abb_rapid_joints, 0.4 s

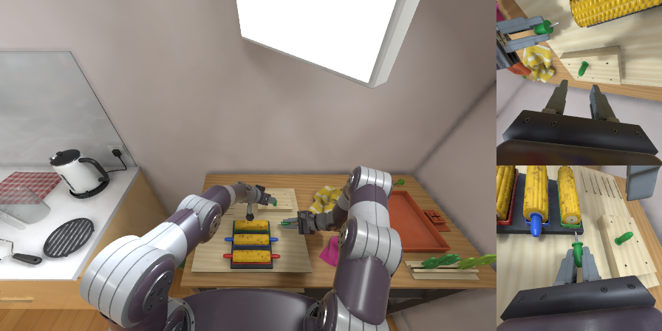R joints 23 61 13 102 -94 -50 153, 455 -172 68, 29 71 -64, 91 -1 41, 16. L joints -22 17 86 31 71 22 -70, 537 -85 147, 41 -54 -74, 55 79 -27, 43. Torso joints 831. Base. Camera 25 -1 851, 72 1 -69, 1 -100 0
T_ROB_R: MoveAbsJ [23.1,61.4,12.6,101.8,-94.0,-50.1,153.1], vmax, fine, tool0;
T_ROB_R: g_MoveTo 15.6;
T_ROB_L: MoveAbsJ [-21.8,17.2,85.7,31.3,70.7,21.5,-69.8], vmax, fine, tool0;
T_ROB_L: g_MoveTo 43.1;
Set_torso [830.7];
Set_base [0.0,0.0,0.0];

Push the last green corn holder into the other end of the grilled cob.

T_ROB_R: MoveAbsJ [23.1,61.4,12.6,101.7,-94.1,-50.2,153.1], vmax, fine, tool0;
T_ROB_R: g_MoveTo 0.0;
T_ROB_L: MoveAbsJ [-21.5,33.1,81.1,15.7,65.8,27.4,-87.3], vmax, fine, tool0;
T_ROB_L: g_MoveTo 34.0;
